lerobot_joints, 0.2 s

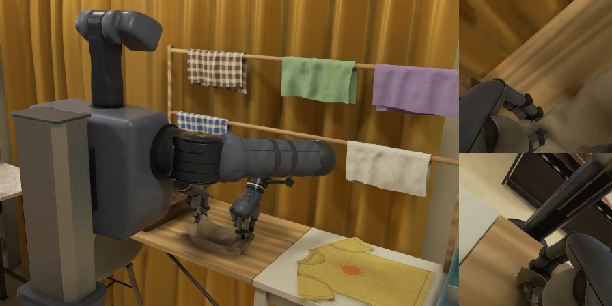R joints 83 36 -106 87 116 -91 -126, 430 -190 58, 0 0 -100, -99 11 0, 0, tips 16 42 122, 23 58 125, 6 57 124, -10 43 56, -22 42 51. L joints 71 23 -98 115 30 -84 92, 460 2 58, 0 0 -100, -99 11 0, 0, tips 17 -43 122, 24 -57 125, 6 -55 123, -10 -43 56, -22 -42 51. Torso joints 702. Base. Camera -715 -689 680, 86 43 -28, 46 -89 4
{"right_j1.pos": 83.0, "right_j2.pos": 36.5, "right_j3.pos": -106.2, "right_j4.pos": 87.4, "right_j5.pos": 116.1, "right_j6.pos": -90.5, "right_j7.pos": -126.5, "right_grip.pos": 0, "right_thumb_x.pos": 16.2, "right_thumb_y.pos": 42.4, "right_thumb_z.pos": 122.1, "right_index_x.pos": 22.7, "right_index_y.pos": 57.8, "right_index_z.pos": 124.9, "right_middle_x.pos": 5.7, "right_middle_y.pos": 56.7, "right_middle_z.pos": 124.0, "right_ring_x.pos": -10.5, "right_ring_y.pos": 42.9, "right_ring_z.pos": 55.8, "right_little_x.pos": -21.9, "right_little_y.pos": 41.6, "right_little_z.pos": 50.7, "left_j1.pos": 70.6, "left_j2.pos": 23.1, "left_j3.pos": -98.4, "left_j4.pos": 114.8, "left_j5.pos": 29.7, "left_j6.pos": -83.6, "left_j7.pos": 92.2, "left_grip.pos": 0, "left_thumb_x.pos": 16.7, "left_thumb_y.pos": -43.2, "left_thumb_z.pos": 122.1, "left_index_x.pos": 23.8, "left_index_y.pos": -56.9, "left_index_z.pos": 124.7, "left_middle_x.pos": 6.2, "left_middle_y.pos": -54.7, "left_middle_z.pos": 123.0, "left_ring_x.pos": -10.2, "left_ring_y.pos": -43.1, "left_ring_z.pos": 55.9, "left_little_x.pos": -21.9, "left_little_y.pos": -41.7, "left_little_z.pos": 51.0, "t1.pos": 702.2, "forward.pos": 0.0, "left.pos": 0.0, "turn_left.pos": 0.0}

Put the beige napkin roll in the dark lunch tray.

{"right_j1.pos": 84.4, "right_j2.pos": 36.6, "right_j3.pos": -106.4, "right_j4.pos": 88.0, "right_j5.pos": 117.1, "right_j6.pos": -91.1, "right_j7.pos": -126.1, "right_grip.pos": 0, "right_thumb_x.pos": 16.6, "right_thumb_y.pos": 53.4, "right_thumb_z.pos": 117.8, "right_index_x.pos": 21.7, "right_index_y.pos": 50.7, "right_index_z.pos": 122.4, "right_middle_x.pos": 6.0, "right_middle_y.pos": 51.4, "right_middle_z.pos": 121.8, "right_ring_x.pos": -10.7, "right_ring_y.pos": 43.2, "right_ring_z.pos": 55.6, "right_little_x.pos": -21.5, "right_little_y.pos": 41.6, "right_little_z.pos": 50.7, "left_j1.pos": 71.6, "left_j2.pos": 23.2, "left_j3.pos": -97.6, "left_j4.pos": 115.4, "left_j5.pos": 31.0, "left_j6.pos": -84.4, "left_j7.pos": 91.8, "left_grip.pos": 0, "left_thumb_x.pos": 17.3, "left_thumb_y.pos": -53.6, "left_thumb_z.pos": 117.8, "left_index_x.pos": 22.2, "left_index_y.pos": -49.0, "left_index_z.pos": 121.7, "left_middle_x.pos": 5.9, "left_middle_y.pos": -51.2, "left_middle_z.pos": 121.3, "left_ring_x.pos": -10.3, "left_ring_y.pos": -43.4, "left_ring_z.pos": 55.7, "left_little_x.pos": -21.3, "left_little_y.pos": -41.0, "left_little_z.pos": 51.5, "t1.pos": 703.1, "forward.pos": 0.0, "left.pos": 0.0, "turn_left.pos": 0.0}
